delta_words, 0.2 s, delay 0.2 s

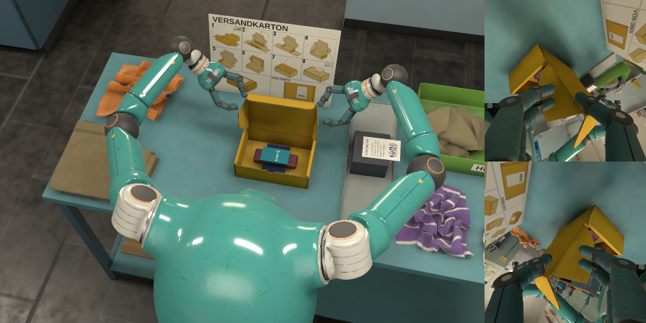R 189 1301 1001, -73 68 5, 35 44 -83, 40, tips 0 -29 145, 12 28 146, -12 28 146. L -76 1303 1060, 67 69 -28, 69 -44 58, 29, tips 0 24 145, 12 -23 146, -12 -23 146. Base. Camera 2287, -4 84 54, 100 5 0

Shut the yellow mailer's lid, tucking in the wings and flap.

R left 11 down 1 near 2 tipaway 0 close 12t500509498i500492499m500492499 L right 10 down 2 near 5 tipaway 0 close 1t500500500i500501500m500501500 B500500500
